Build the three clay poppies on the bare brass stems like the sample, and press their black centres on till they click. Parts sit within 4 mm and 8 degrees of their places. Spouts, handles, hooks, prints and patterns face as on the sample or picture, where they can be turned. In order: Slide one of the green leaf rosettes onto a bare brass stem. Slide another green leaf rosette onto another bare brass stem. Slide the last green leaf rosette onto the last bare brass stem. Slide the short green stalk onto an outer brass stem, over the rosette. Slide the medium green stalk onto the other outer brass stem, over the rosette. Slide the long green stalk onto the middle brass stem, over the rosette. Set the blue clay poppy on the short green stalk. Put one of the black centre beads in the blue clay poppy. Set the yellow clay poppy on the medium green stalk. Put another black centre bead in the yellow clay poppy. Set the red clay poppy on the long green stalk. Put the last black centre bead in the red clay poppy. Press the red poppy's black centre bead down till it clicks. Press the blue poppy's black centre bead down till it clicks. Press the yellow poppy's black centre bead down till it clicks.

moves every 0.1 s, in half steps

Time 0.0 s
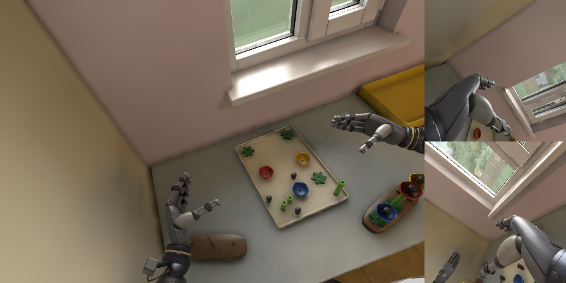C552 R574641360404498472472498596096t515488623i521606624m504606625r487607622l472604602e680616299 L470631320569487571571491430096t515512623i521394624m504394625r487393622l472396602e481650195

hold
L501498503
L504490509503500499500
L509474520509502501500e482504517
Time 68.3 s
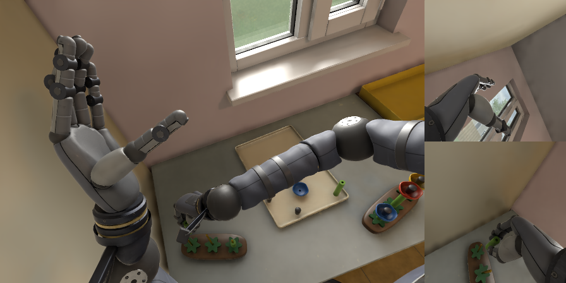C552 R456661309481596479426500567009t515532624i523557625m506556625r490543556l478542551e559610333 L474531299566440545575555462096t515512623i521394624m504394625r487393622l472396602e477642231

R496502498499500501500
hold
hold
R492502488509500498500
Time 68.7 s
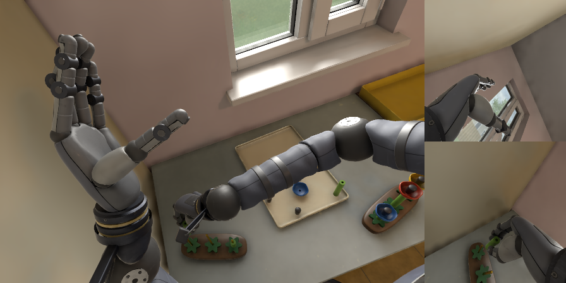C552 R456661309481596478426500567009t515532624i523557625m506556625r490543556l478542551e559610333 L474531299566440545575555462096t515512623i521394624m504394625r487393622l472396602e477642231

R483504478517500495500
R480508475517500495500
R485512484512500495500
R493510493506500498500
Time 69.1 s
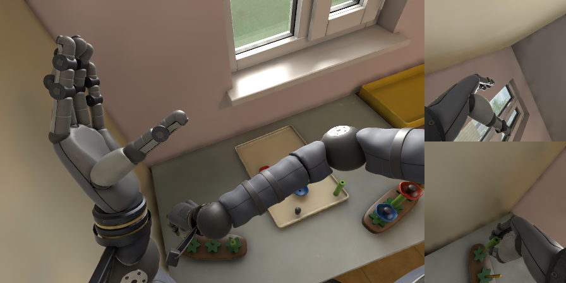C552 R452663305484598488425496566009t515532624i523557625m506556625r490543556l478542551e552609327 L474531298566440545575555462096t515512623i521394624m504394625r487393622l472396602e477642231

R500504500
R503500500500500500500
hold
hold
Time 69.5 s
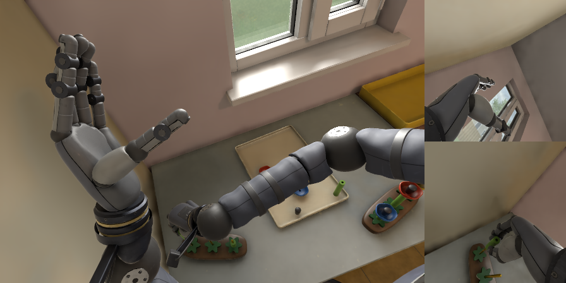C552 R452664305484598489425495566009t515532624i523557625m506556625r490543556l478542551e552610327 L474531299566440545575555462096t515512623i521394624m504394625r487393622l472396602e477642231

R499502499
R499504499
R501508499
R501508499
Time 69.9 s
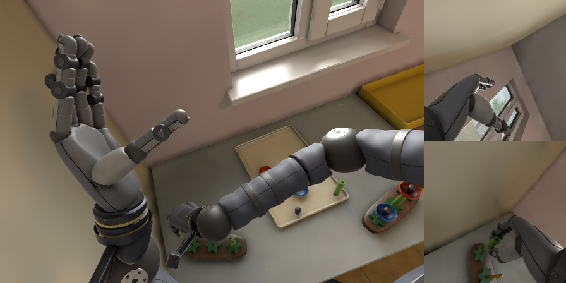C552 R452665304484598489425496566009t515532624i523557625m506556625r490543556l478542551e552610326 L474531299566440545575555462096t515512623i521394624m504394625r487393622l472396602e477642231

R500506500
hold
hold
Ri500496499m500493496
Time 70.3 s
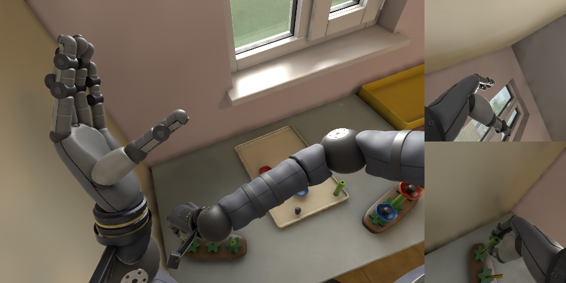C552 R452666304484598489425496566009t515532624i523557625m506556625r490543556l478542551e552610326 L474531299566440545575555462096t515512623i521394624m504394625r487393622l472396602e477642231

R501500501
R501508501
R500518500
R500532500
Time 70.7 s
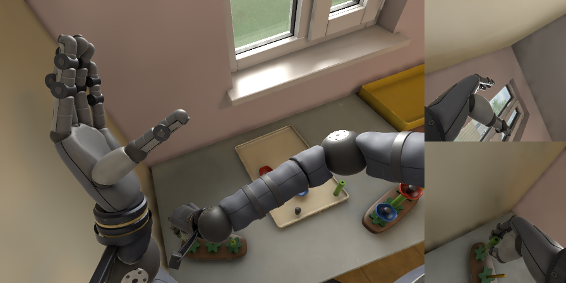C552 R452668304485598489425496566009t515532624i524557625m506556625r490543556l478542551e552611326 L474531299566440545575555462096t515512623i521394624m504394625r487393622l472396602e477642231

R500542500
R501552499
R500552500e507530472
R500544500
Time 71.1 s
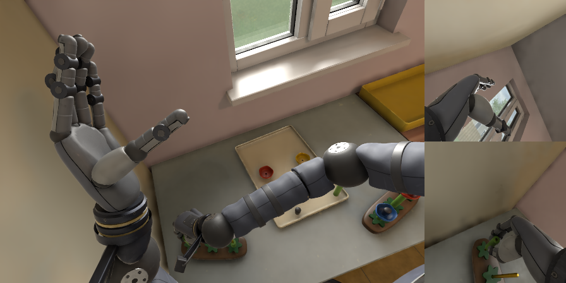C552 R452679304485598489425496566009t515533624i524557625m506556625r490543556l478542551e553616321 L474531299566440545575555462096t515512623i521394624m504394625r487393622l472396602e477642231

R501532499
R501522499
R500518500t501508498i499497499m499494497
Rt500503499i500499499m500498499
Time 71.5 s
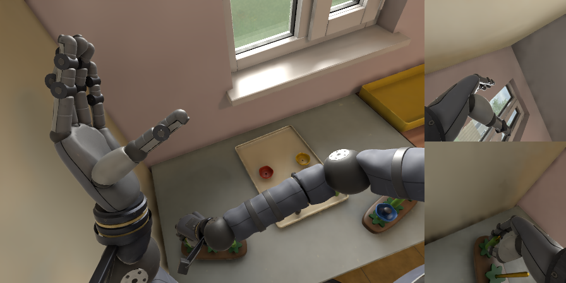C552 R452684304485598489425496566009t516532624i524557625m506556625r490543556l478542551e553618318 L474531299566440545575555462096t515512623i521394624m504394625r487393622l472396602e477642231

Rt500499500i500501500m500501500
Rt500498500i500502500m500502500
Rt500497500i500503500m500503500
Rt500497500i500504500m500503500
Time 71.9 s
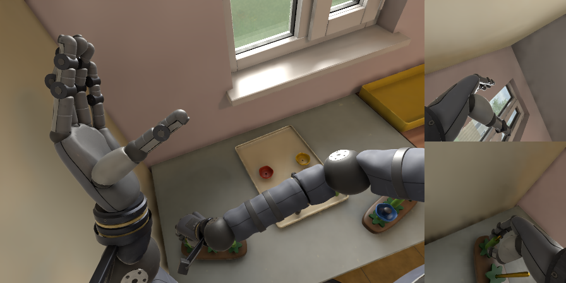C552 R452684304484598489425496566015t515530624i524560625m506559625r490543556l478542551e553619318 L474531299566440545575555462096t515512623i521394624m504394625r487393622l472396602e477642231

Rt500498500i500504500m500504500r500499501l500500501
Rt500501500m500504500r500498504l500498504
Rt500501500r500499503l500499503
Ri499501500r500499506l501498505
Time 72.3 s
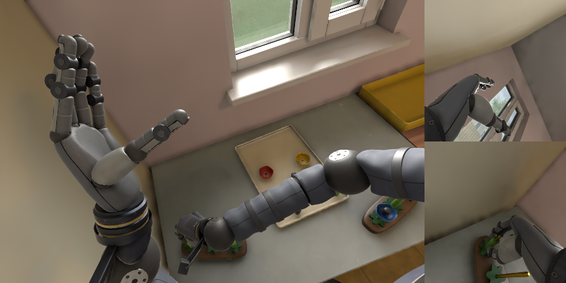C552 R452684304484598489425495566019t515529624i524563625m506564625r490541559l478540554e553618318 L474531299566440545575555462096t515512623i521394624m504394625r487393622l472396602e477642231

Rl501500503
Rr500500504l500500503
Rr500500502l500500502
R500498500r500500502
R500486500
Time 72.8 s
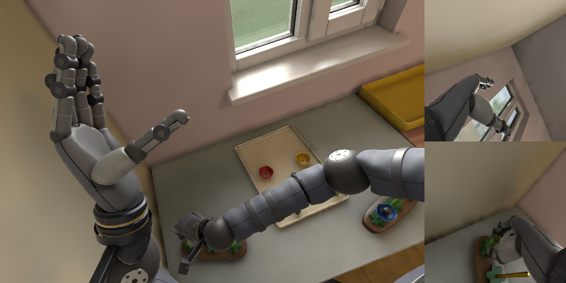C552 R452684304484598489425496566019t515529624i523564625m506564625r490541565l478540558e553618318 L474531299566440545575555462096t515512623i521394624m504394625r487393622l472396602e477642231

R500468500r500499501l501500501
R503440500
R506418500t500496500i500504500m500504500e502474533
R519408507l500499501e513470545
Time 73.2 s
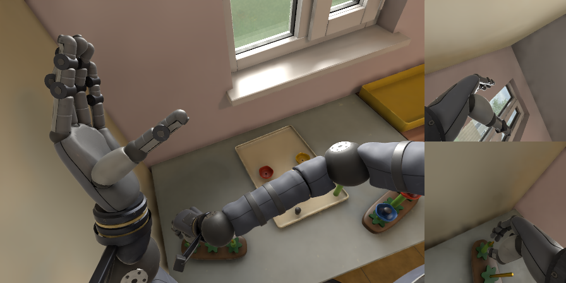C552 R453672305484598489425495566021t515528624i523565625m506565625r490540566l479540559e554615323 L474531299566440545575555462096t515512623i521394624m504394625r487393622l472396602e477642231

R539412514e527476551
R567434521497504500500e552490556
R589460528497506500500m500501500e573500555
R600482532496506501500e588506551
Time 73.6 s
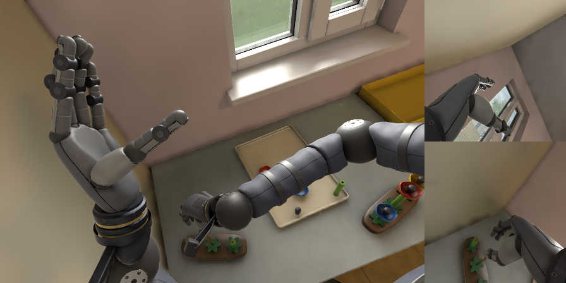C552 R466657309484598489427495568027t515526624i524568625m506568625r490540566l479539560e564612334 L474531299566440545575555462096t515512623i521394624m504394625r487393622l472396602e477642231

R603496532496506501500e595508544
R604502533497506500500e600506537
R604502533497506500500e603502532
R604500533497506500500e605496528
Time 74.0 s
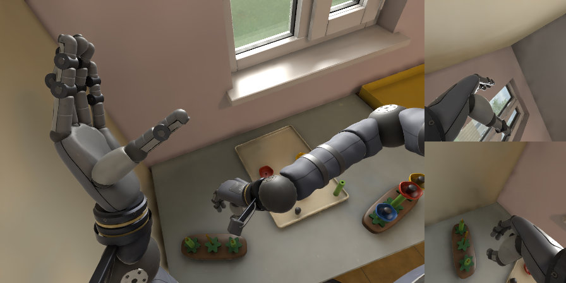C552 R485656315482598488430496571028t515525624i524568625m506568625r490540566l479539560e585613343 L474531299566441545575555462096t515512623i521394624m504394625r487393622l472396602e477642231

R603502532497506500500e606490523
R601500533497504500500
R603500532497504500500
R603500532496506501500
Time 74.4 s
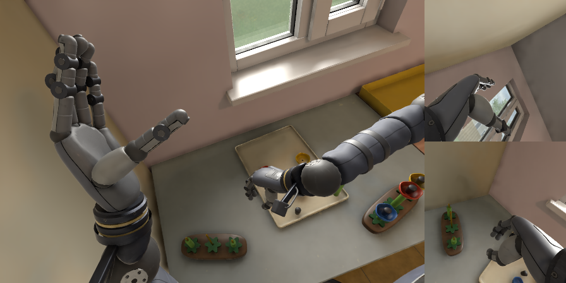C552 R510656323481597486433497574028t515525624i524568625m506568625r490540566l479539560e609611346 L474531299566441545575555462096t515512623i521394624m504394625r487393622l472396602e477642231

R601500533496506501500e616464498
R601500533499506501500e614454493
R601500533499506501500e614446484
R603500532497506500500
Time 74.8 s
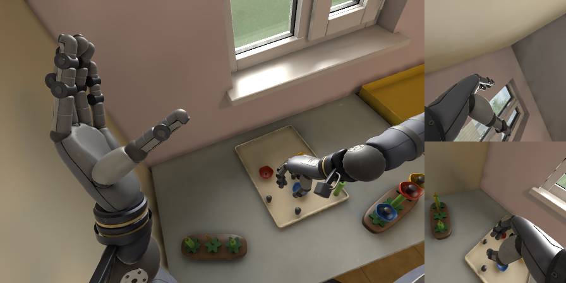C552 R529656329479597486436497577028t515525624i524568625m506568625r490540566l479539560e634601344 L474531299566441545575555462096t515512623i521394624m504394625r487393622l472396602e477642231

R603500532497506500500
R603498532497504500500
R603500532496504501500
R601504533497506503500
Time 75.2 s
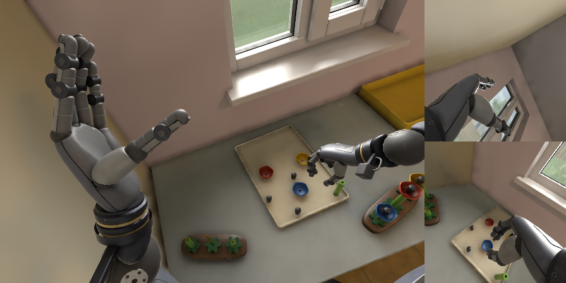C552 R552656336478596484439499579028t515525624i524568625m506568625r490540566l479539560e657586335 L474531299566440545575555462096t515512623i521394624m504394625r487393622l472396602e477642231

R600512532499506501500
R590536530497506500500
R575560524497504500500
R549578516
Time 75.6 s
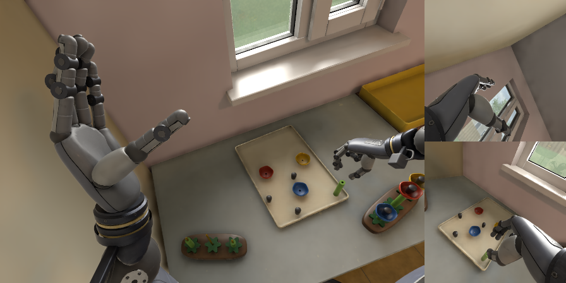C552 R573663343476596483443500582028t515525624i524568625m506568625r490540566l479539560e667575327 L474531298566440545575555462096t515512623i521394624m504394625r487393622l472396602e477642231

R524584508
R507568502
R500544500
R500522500
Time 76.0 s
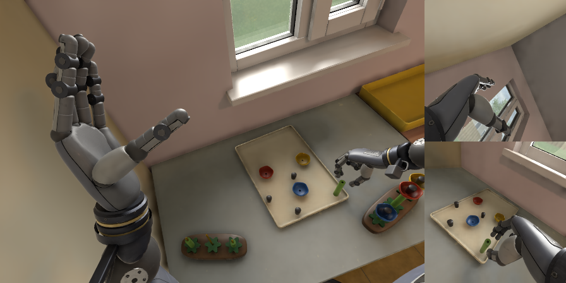C552 R577677344476596483443500582028t515525624i523568625m506568625r490540566l479539560e665582328 L474531299566441545575555462096t515512623i521394624m504394625r487393622l472396602e477642231

hold
hold
hold
R495510497
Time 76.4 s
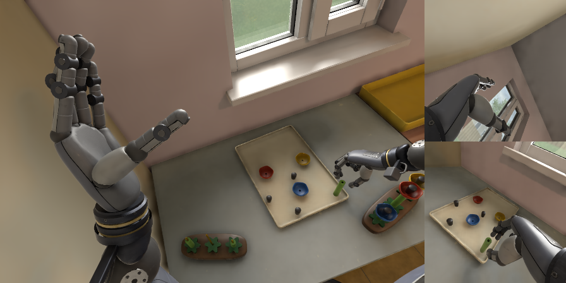C552 R577678344476596483443500582028t515525624i523568625m506568625r490540566l479539560e665582328 L474531299566440545575555462096t515512623i521394624m504394625r487393622l472396602e477642231

R492522494e487518509
R488534492
R486538494t500504500i500497500m500496500
R492536494t500505500i500496500m500495500
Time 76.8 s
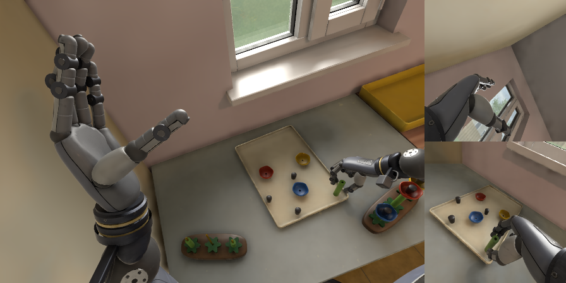C552 R574686342476596483443500582024t515527624i524566625m506566625r490540566l479539560e662588329 L474531299566440545575555462096t515512623i521394624m504394625r487393622l472396602e477642231

R497526497i500496500m500495500
R499512499t500504500i500496500m500495500
Rt500504500i500496500m500495500
Rt500504500i500496500m500495500
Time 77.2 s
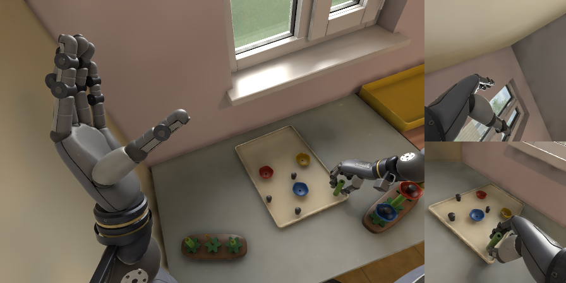C552 R574688342476596483443500582013t515532624i524561625m506560626r490540566l479539560e661591329 L474531299566440545575555462096t515512623i521394624m504394625r487393622l472396602e477642231

Rt500504500i500495500m500495500
Rt500499500i500495500m500500499
Ri500495500
Rt500505499i500499500m500497499
